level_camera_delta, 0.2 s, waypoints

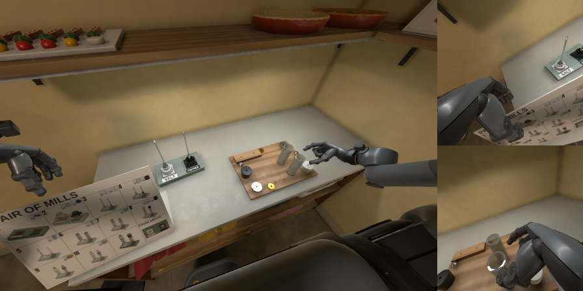R 424 527 426, -76 65 6, 16 11 98, 40, tips 17 7 124, 27 85 125, 6 44 75, -13 40 67. L -448 341 191, 18 94 -30, 50 -35 -79, 59, tips 17 -9 124, 27 -85 125, 6 -85 125, -16 -85 121. Base. Head -16 47. Camera 678, 0 73 68, 100 0 0

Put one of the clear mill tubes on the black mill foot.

R476518500500500500490t500508500i499491500m500500499r500500499 L501500501500500500499t500500500i500500500m500500500r500500500 B500500500
